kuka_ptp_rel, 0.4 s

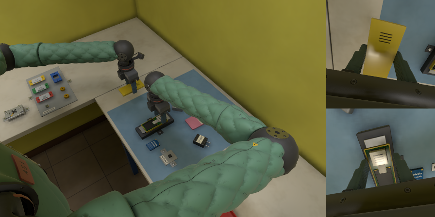R joints 72 17 -100 98 70 -78 98, 662 111 51, 0 -1 -100, -24 -97 1, 48. L joints 43 54 -59 111 63 -91 34, 683 311 96, 0 0 -100, -25 -97 0, 52. Torso joints 858. Camera 201 -411 922, 44 48 -76, 68 -73 -6

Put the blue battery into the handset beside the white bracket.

R: PTP_REL {A1 -0.09, A2 4.58, A3 -1.63, A4 11.14, A5 -2.67, A6 -1.18, A7 6.83}
L: PTP_REL {A1 0.06, A2 0.04, A3 0.04, A4 0.08, A5 0.08, A6 -0.08, A7 0.02}
L: GRIP(41.8)
SET_torso({t1 -1.3})
